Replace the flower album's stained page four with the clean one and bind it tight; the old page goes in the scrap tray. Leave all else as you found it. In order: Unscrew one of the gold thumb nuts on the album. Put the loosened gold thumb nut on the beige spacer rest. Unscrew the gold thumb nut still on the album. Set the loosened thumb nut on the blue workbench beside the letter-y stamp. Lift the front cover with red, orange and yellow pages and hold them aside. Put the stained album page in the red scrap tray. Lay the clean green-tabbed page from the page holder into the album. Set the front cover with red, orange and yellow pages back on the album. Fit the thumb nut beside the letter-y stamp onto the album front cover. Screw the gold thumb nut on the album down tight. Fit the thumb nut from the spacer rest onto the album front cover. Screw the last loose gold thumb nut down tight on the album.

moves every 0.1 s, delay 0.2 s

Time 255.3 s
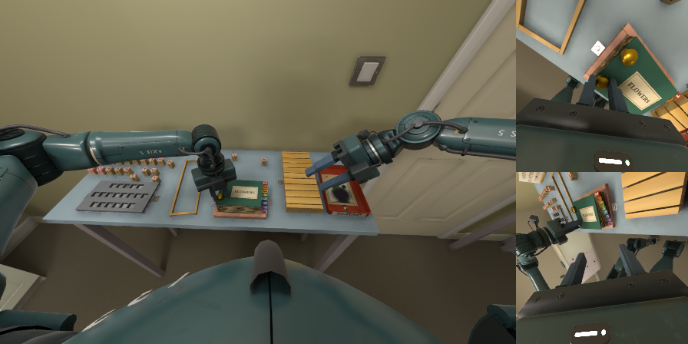C546 R534586325429571505570571495060e622526268 L468616334500600500594500533023e399549305 E503546

L500500500500558500500
L500500500499559500500e500493501
L500500500499555500510
L500500500500535500508
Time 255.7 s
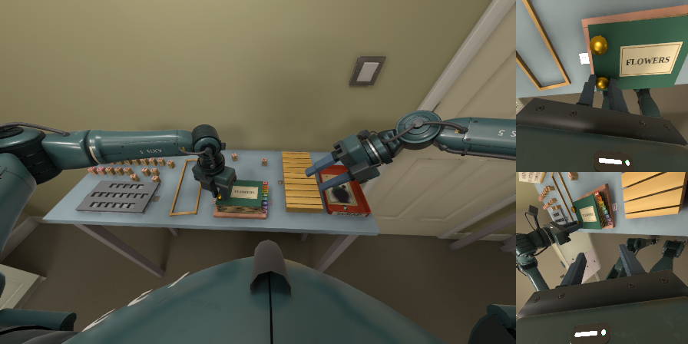C546 R534586325429571505570571495060e622526268 L468616334500600500588500453023e399548305 E503546

L500499500500510500500
L500499500500480500500
L500500500500457500500
L500501500500446500500
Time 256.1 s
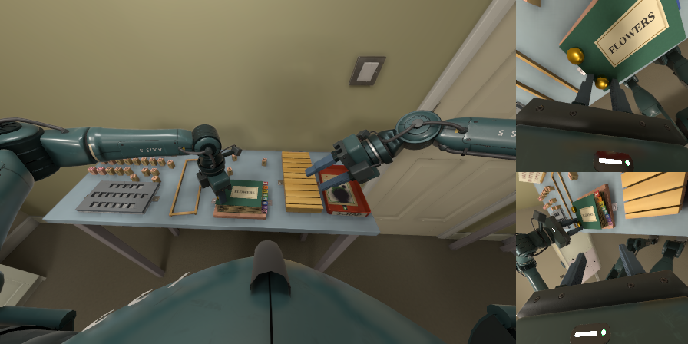C546 R534586325429571505570571495060e622526268 L468616334500600500554500416031e400547305 E503546

L500500500500444500500
L500499500500444500500
L500500500500444500500e500500500
L500500500501444501500
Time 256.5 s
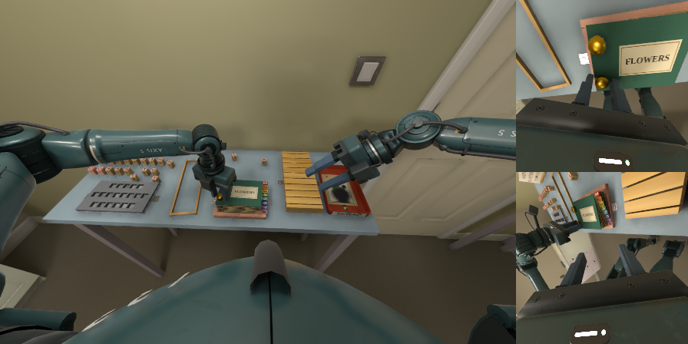C546 R534586325429571505570571495060e622526268 L468615334500600500595500469031e400548305 E503546

L500500500501444501500
L500500500500444500500
L500500500500443500500
L500500500500443500500
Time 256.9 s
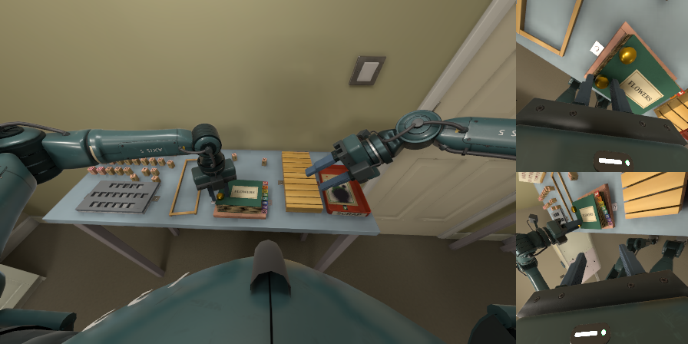C546 R534586325429571505570571495060e622526268 L468615334500600500588500547031e400549305 E503546

L500500500501444500500
L500500500501444500500
L500500500500444501500
L500500500500444501500e500500500
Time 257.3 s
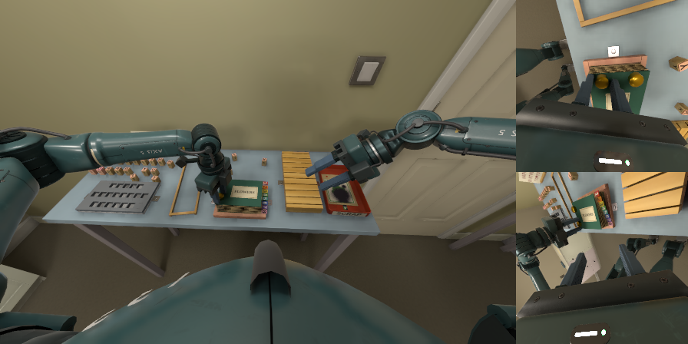C546 R534586325429571505570571495060e622526268 L468615334501600500527500596031e399551304 E503546

L500500500500444500500
L500500500501443500500
L500501500500443500500
L500501500500444501500
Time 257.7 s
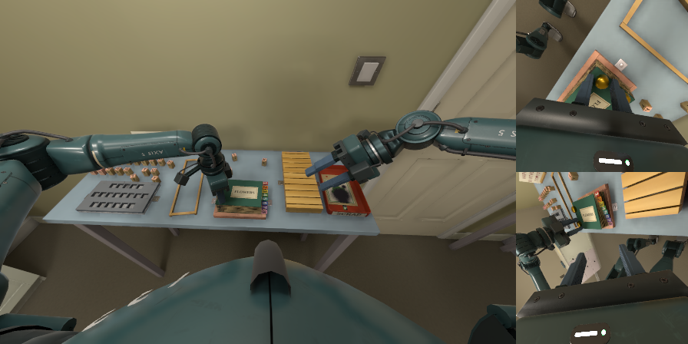C546 R534586325429571505570571495060e622526268 L468615334500600500450500586031e399552304 E503546

L500500500500444501500
L500500500501444500500
L500500500501444500500
L500500500500444500500e501502500
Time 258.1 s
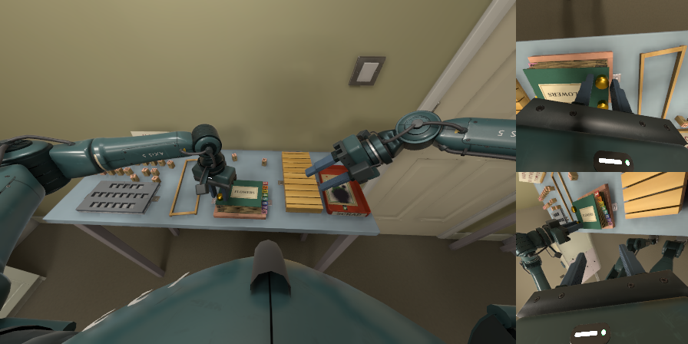C546 R534586325429571505570571495060e622526268 L468616334500600500403500523031e399555304 E503546

L500500499500444500500
L500499500500443501500
L500500500500447501500
L500500500500466500500
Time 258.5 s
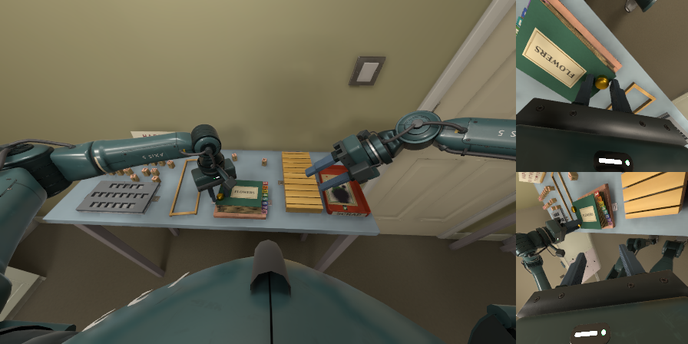C546 R534586325429571505570571495060e622526268 L468616334501600500416501446031e399556303 E503546

hold
L500500500500498500500
hold
hold
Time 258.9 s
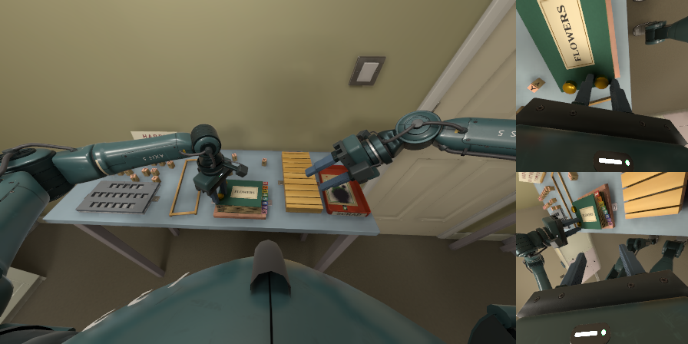C546 R534586325429571505570571495060e622526268 L468615334501600500452500412031e399558303 E503546

L500501500500500500486
L500501500500504500500
L500501500500522500500
L500500500500543500500
